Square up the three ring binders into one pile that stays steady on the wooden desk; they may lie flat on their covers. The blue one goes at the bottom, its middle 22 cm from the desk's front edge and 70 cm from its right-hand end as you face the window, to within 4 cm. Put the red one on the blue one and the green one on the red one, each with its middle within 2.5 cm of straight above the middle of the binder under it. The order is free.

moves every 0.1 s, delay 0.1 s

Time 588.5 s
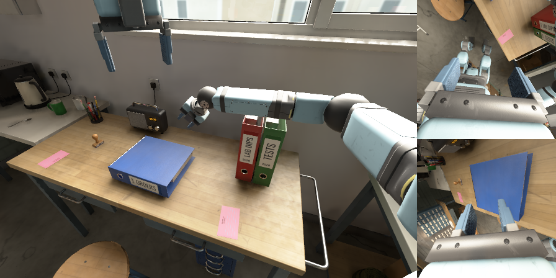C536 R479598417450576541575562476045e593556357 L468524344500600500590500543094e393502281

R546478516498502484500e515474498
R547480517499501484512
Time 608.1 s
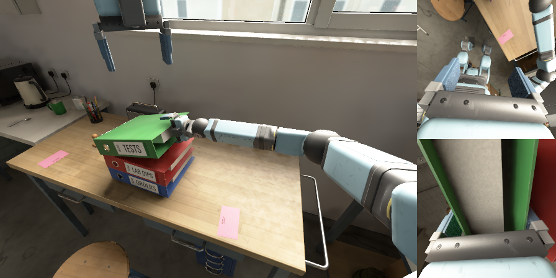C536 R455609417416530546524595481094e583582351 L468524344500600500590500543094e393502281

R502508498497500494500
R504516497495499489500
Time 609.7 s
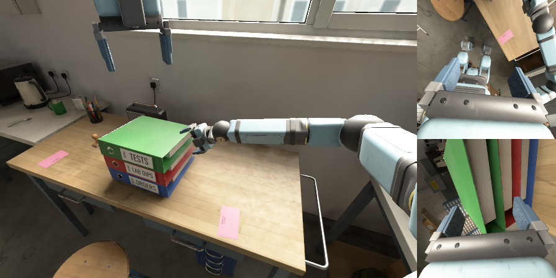C536 R481617404427555540548583472094e606569349 L468524344500600500590500543094e393502281

R522473488
R518475490
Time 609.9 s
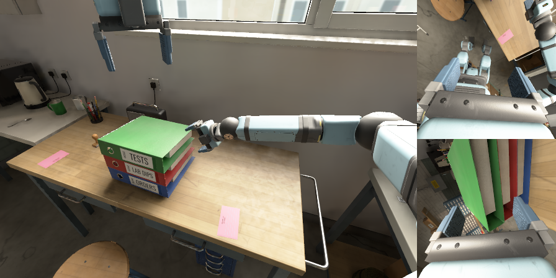C536 R487611401427555540548583472094e613565347 L468524344500600500590500543094e393502281

R513479493
R509484495
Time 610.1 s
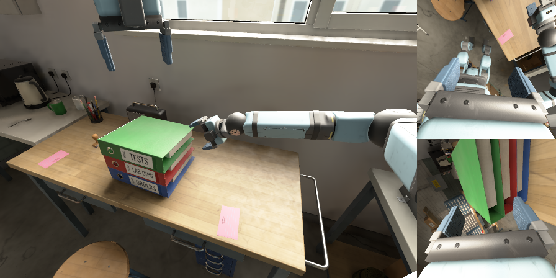C536 R492605398427555540548583472094e618562345 L468524344500600500590500543094e393502281

R505492497
hold
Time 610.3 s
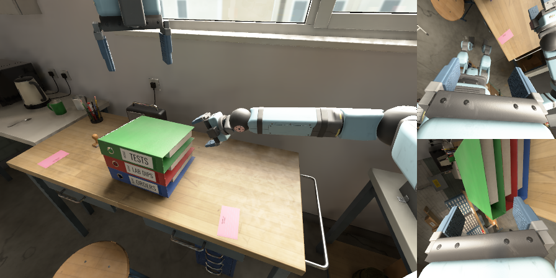C536 R494602397427556540548583472094e621560344 L468524344500600500590500543094e393502281

hold
hold
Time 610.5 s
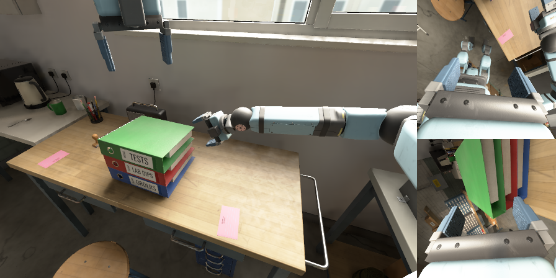C536 R494601397427556539548583472094e621560344 L468524344500600500590500543094e393502281

R500500500
hold
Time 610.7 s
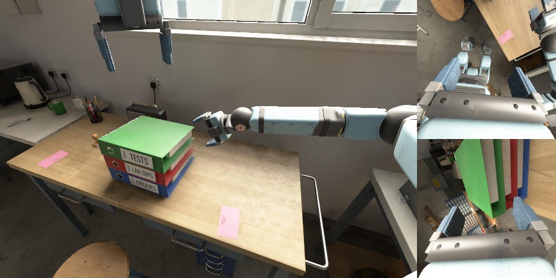C536 R494601397427556539548583472094e621560344 L468524344500600500590500543094e393502281

hold
hold
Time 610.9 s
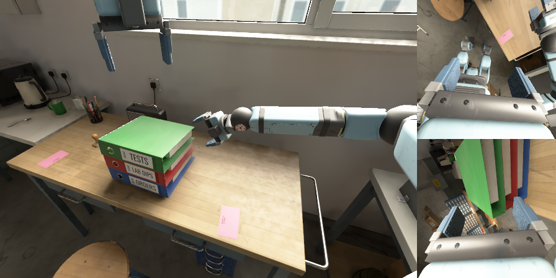C536 R494601397427556539548583472094e621560344 L468524344500600500590500543094e393502281

hold
hold
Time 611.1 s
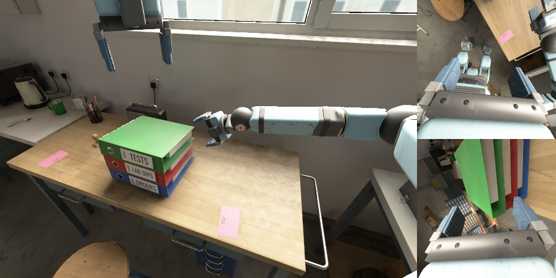C536 R494601397427556539548583472094e621560344 L468524344500600500590500543094e393502281

done
